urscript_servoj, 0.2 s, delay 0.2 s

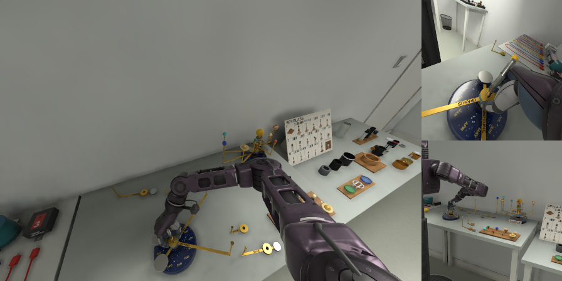R joints 62 30 -89 102 100 -62 -36, 330 24 73, -30 -8 -95, -25 97 0, 17, tips 13 17 105, 13 55 106, 6 38 52, -8 36 47, -18 35 43. Torso joints 702. Base. Camera 130 -35 635, 72 -29 -63, -38 -93 0
servoj([1.0869, 0.5216, -1.5460, 1.7810, 1.7488, -1.0744, -0.6363])
rq_move(201)
set_thumb([0.013, 0.017, 0.105])
set_index([0.013, 0.055, 0.106])
set_middle([0.006, 0.038, 0.052])
set_ring([-0.008, 0.036, 0.047])
set_little([-0.018, 0.035, 0.043])
set_torso([0.702])
set_base([0.000, 0.000, 0.0000])

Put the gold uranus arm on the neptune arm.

servoj([1.0869, 0.5210, -1.5451, 1.7783, 1.7538, -1.0796, -0.6471])
rq_move(160)
set_thumb([0.013, 0.006, 0.105])
set_index([0.013, 0.069, 0.105])
set_middle([0.006, 0.037, 0.054])
set_ring([-0.008, 0.035, 0.048])
set_little([-0.018, 0.035, 0.044])
set_base([0.000, 0.000, -0.0001])
